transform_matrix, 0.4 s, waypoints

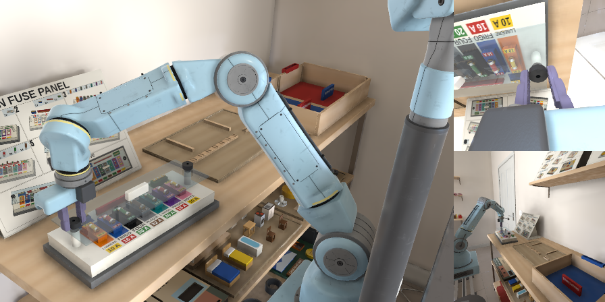R 505 316 112, 1 0 -100, 0 100 0, 26. Base. Camera -158 765 677, 50 -73 -47, -81 -59 5
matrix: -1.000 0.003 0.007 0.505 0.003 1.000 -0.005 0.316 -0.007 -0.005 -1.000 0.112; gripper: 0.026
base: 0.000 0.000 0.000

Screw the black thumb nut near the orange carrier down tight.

matrix: -0.660 0.752 0.006 0.495 0.751 0.660 -0.003 0.320 -0.006 0.002 -1.000 0.112; gripper: 0.000
